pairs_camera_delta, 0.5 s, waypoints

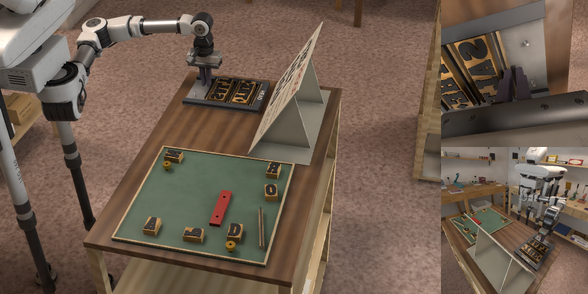R -49 -226 2220, 5 79 61, -96 -14 26, 8. Base. Camera 1226, -5 -79 -61

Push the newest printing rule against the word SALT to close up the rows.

position x=-6 y=+13 z=+13 rotation rx=-0.1 ry=+0.0 rz=+0.0 grip=+1
